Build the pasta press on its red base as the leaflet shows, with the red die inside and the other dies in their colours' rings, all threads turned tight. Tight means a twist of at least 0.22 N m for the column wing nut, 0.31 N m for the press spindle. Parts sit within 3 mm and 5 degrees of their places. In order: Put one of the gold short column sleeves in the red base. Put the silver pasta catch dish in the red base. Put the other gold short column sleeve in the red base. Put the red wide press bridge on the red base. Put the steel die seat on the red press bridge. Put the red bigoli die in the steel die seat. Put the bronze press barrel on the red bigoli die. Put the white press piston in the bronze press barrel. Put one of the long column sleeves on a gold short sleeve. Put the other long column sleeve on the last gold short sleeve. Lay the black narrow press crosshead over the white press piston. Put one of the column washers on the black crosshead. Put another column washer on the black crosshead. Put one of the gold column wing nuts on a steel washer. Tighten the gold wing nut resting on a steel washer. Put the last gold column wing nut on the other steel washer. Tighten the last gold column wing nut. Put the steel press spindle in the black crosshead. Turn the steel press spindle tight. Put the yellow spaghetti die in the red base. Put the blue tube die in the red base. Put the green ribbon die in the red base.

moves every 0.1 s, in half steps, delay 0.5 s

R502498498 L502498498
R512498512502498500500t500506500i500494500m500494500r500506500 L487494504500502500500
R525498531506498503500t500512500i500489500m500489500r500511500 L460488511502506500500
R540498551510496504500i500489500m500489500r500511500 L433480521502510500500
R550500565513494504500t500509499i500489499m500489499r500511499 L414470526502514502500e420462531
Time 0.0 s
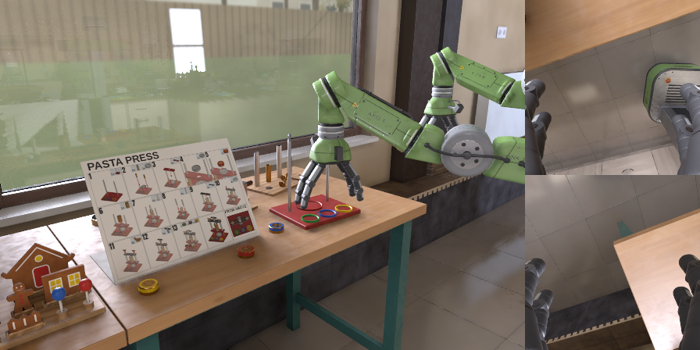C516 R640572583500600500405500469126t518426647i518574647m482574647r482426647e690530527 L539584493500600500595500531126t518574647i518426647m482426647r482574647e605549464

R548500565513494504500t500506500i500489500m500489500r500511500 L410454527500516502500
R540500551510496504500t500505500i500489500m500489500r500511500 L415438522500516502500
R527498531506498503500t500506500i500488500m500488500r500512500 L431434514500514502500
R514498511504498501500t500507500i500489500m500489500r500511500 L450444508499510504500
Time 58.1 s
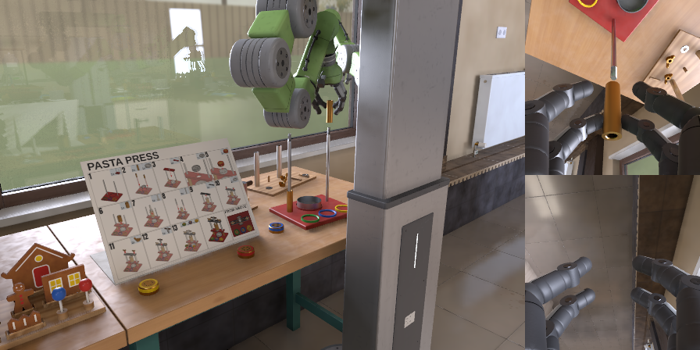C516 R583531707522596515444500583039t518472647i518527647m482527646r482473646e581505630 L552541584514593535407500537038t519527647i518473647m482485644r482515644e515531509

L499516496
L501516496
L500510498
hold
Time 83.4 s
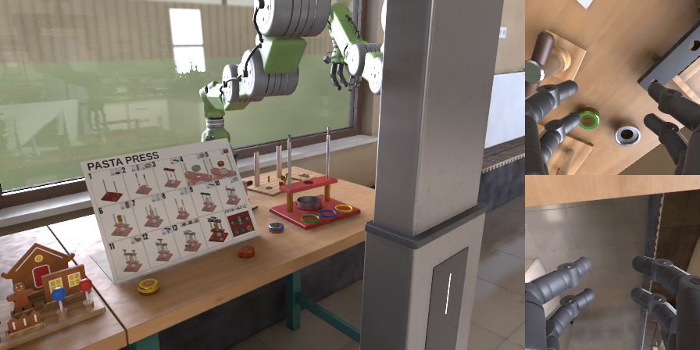C516 R582530660522596516445499583039t518472647i518527647m482527646r482473646e581505586 L461594598500600500402500520068t518542647i518458647m482458646r482542647e488517531

B542466497
B536471497
B528477497
B518485498
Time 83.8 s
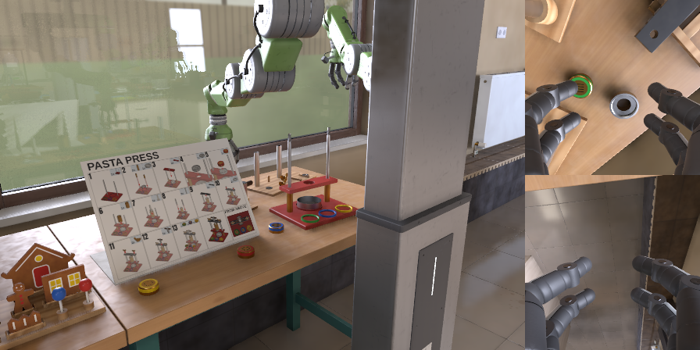C516 R584531684522596515445500584039t518472647i518527647m482527646r482473646e582505609 L462595622500600499402500521068t518542647i518458647m482458646r482542647e489517554

B508493499
hold
hold
hold
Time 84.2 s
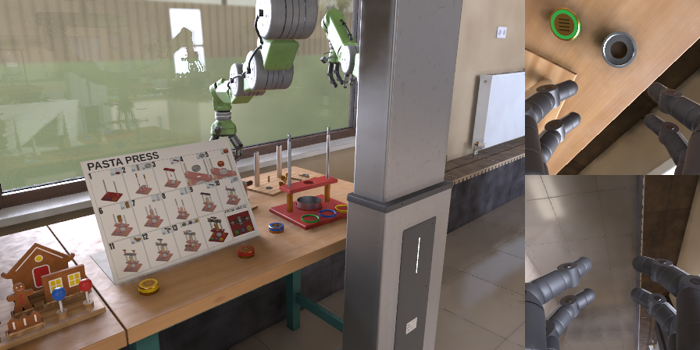C516 R587531705522596514446500584039t518472647i518527647m482527646r482473646e583505628 L464595645500600499402500522068t518542647i518458647m482458646r482542647e490517574

hold
hold
hold
hold
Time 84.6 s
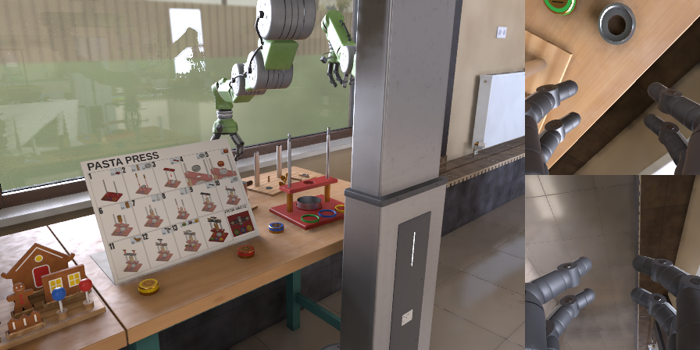C516 R587531709522596514446500584039t518472647i518527647m482527646r482473646e584505630 L465595649500600499403500522068t518542647i518458647m482458646r482542647e491517576

hold
hold
hold
L496506477
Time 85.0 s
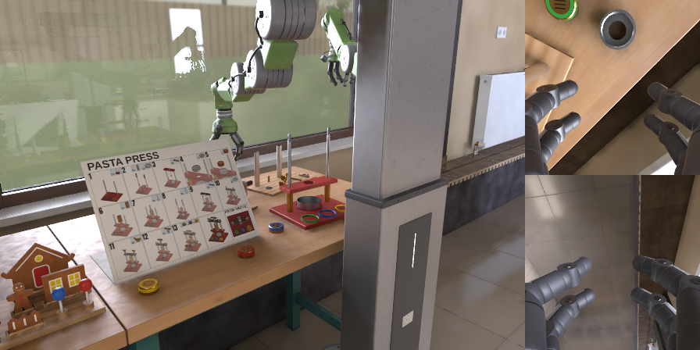C516 R587531708522596514446500584039t518472647i518527647m482527646r482473646e584505631 L465595648500600500403500522068t518542647i518458647m482458646r482542647e490517577

L491516458
L486530437
L482538430500498500500
L482544430
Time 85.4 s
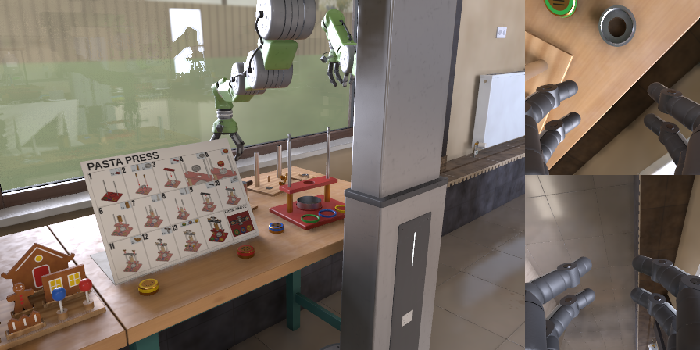C516 R587531709522596515446500584039t518472647i518527647m482527646r482473646e584505631 L465595649500600500403500522068t518542647i518458647m482458646r482542647e490517577

L482542440
L488538461
L494536479
L497522491
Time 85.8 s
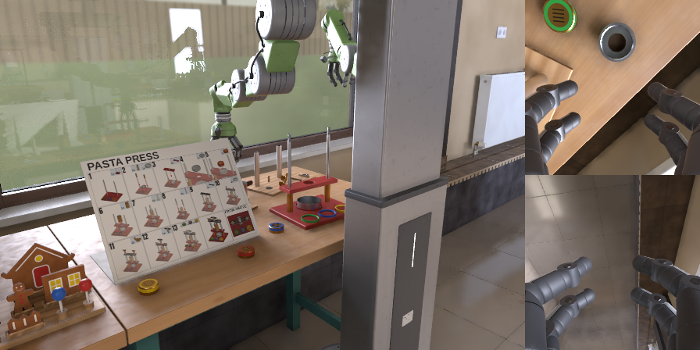C516 R587531709522596514446500584039t518472647i518527647m482527646r482473646e584505631 L463599640500600500403500522068t518542647i518458647m482458646r482542647e491526567

L499508496502498500500
hold
hold
L500518498500502500500t500497500i500503500m500503500r500497500
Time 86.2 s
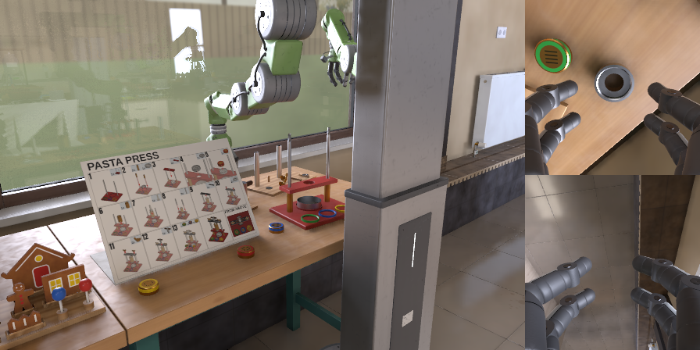C516 R587531708522596515446500584039t518472647i518527647m482527646r482473646e584505631 L459607630500600500402500522068t518542647i518458647m482458646r482542647e491532561

L502540500i500505500m500505500r500495500
L502548500t500489498i500516498m500516498r500484498
L500538500t500498500i500503500m500503500r500497500
L498522498t500501500i500498500m500497500r500502500
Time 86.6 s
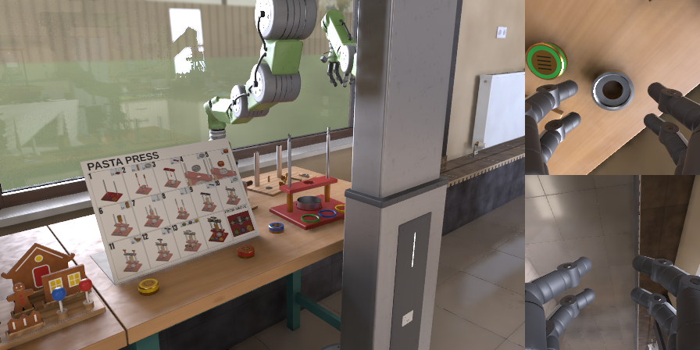C516 R587531709522596514446500584039t518472647i518527647m482527646r482473646e584505631 L459610630500600500402500521068t518542647i518458647m482458646r482542647e491532560

Li500493501
hold
hold
Lt500497500i500503500m500503500r500497500
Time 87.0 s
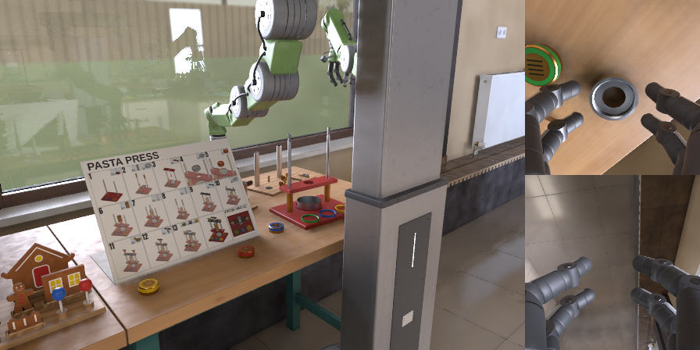C516 R587531709522596515446500584039t518472647i518527647m482527646r482473646e584505631 L459617630500600500402500522053t518535646i518467646m482467646r482534646e490533563

Lt500491500i500509500m500509501r500491500
Lt500488500i500512500m500512501r500488500
Lt500488500i500512500m500512500r500488500
L501498496t500498499i500504499m500503499r500497499
